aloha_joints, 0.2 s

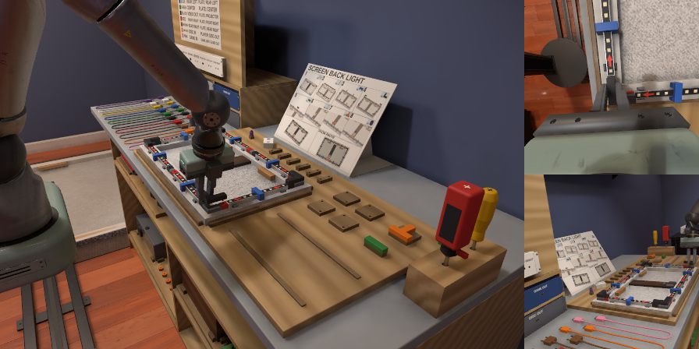R joints 53 26 34 121 1 43 -113, 426 -113 80, 0 28 -96, 100 0 0, 15. Torso joints 453. Camera 133 -839 502, 47 76 -44, 85 -53 0
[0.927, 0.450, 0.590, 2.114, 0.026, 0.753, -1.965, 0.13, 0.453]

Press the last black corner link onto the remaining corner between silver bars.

[0.926, 0.453, 0.589, 2.114, 0.025, 0.750, -1.964, 0.00, 0.453]
